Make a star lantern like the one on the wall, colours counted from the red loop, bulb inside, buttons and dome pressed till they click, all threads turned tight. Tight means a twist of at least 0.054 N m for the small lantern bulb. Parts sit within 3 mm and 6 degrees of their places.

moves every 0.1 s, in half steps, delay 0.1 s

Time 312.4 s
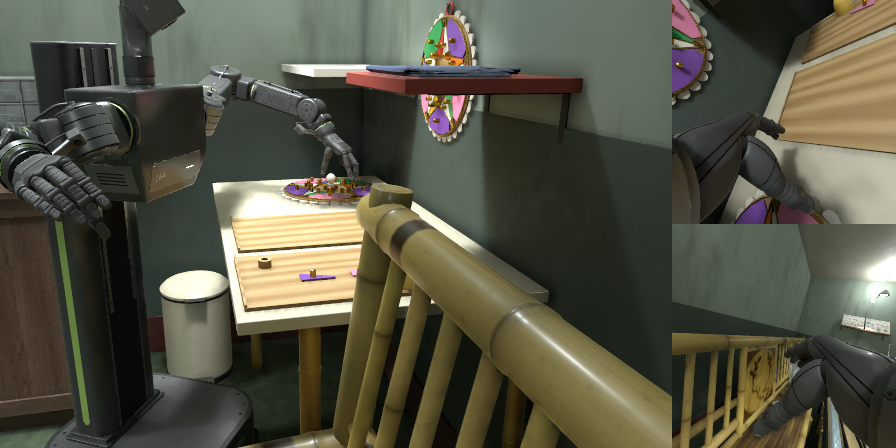C517 R434547400569569480532445422081t513490603i518589604m503590605r489590602l476588586e331555457 L503586642499600501414499551081t513510603i520412605m505411605r492466555l482467550e420526688

L538500325e633572483
L538500325
L540498325
L540496325
L538496327
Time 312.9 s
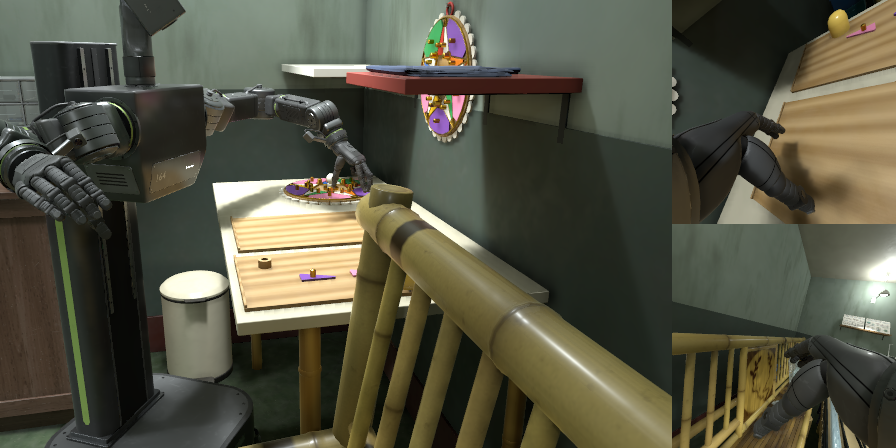C517 R434547401569569480532445422081t513490603i518589604m503590605r489590602l476588586e331555457 L510586611499600501414499551081t513510603i520412605m505411605r492466555l482467550e442538684

L538496327
L538498327e637564370
L536498324e627530362
L536498324500500500500e616490356
L536498324e603460352
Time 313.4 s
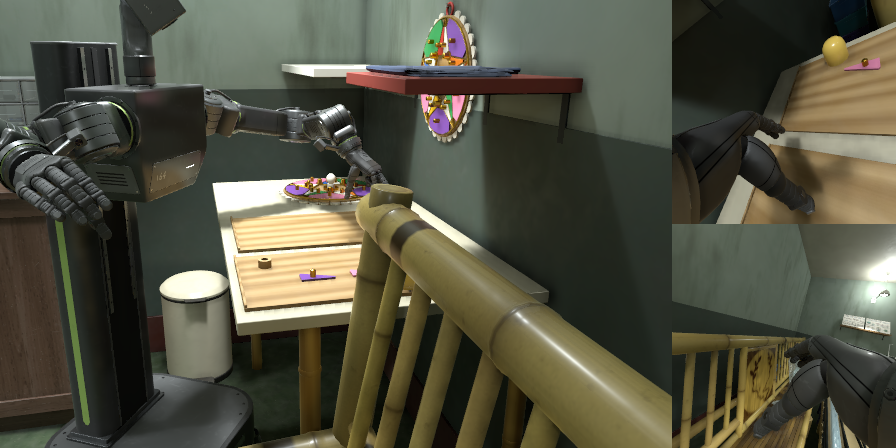C517 R434547400569569480532445422081t513490603i518589604m503590605r489590602l476588586e331555457 L518586576499600500414499551081t513510603i520412605m505411605r492466555l482467550e471553662

L538498327e588452346
L537498329e572448339
L538498331e555462333
L539498329e537476329
L538500331e520486327
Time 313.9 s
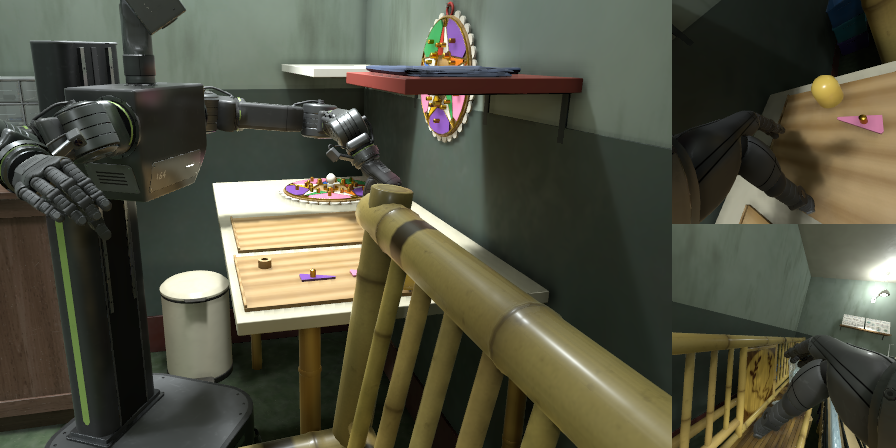C517 R434547400569569480532446422081t513490603i518589604m503590605r489590602l476588586e331554457 L526586541499600501414498551081t513510603i520412605m505411605r492466555l482467550e488545631

L537500333
L536502343
L529506370
L522514402
L514518443
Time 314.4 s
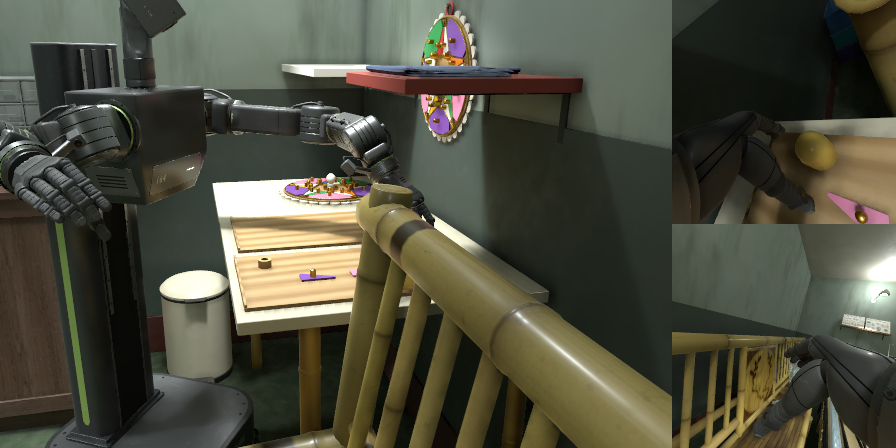C517 R434547400569569480532446422081t513490603i518589604m503590605r489590602l476588586e331555457 L533587508499600501414498551081t513510603i520412605m505411605r492466555l482467550e488544592

L509516474
L505512493
L504508501
L501504503
hold
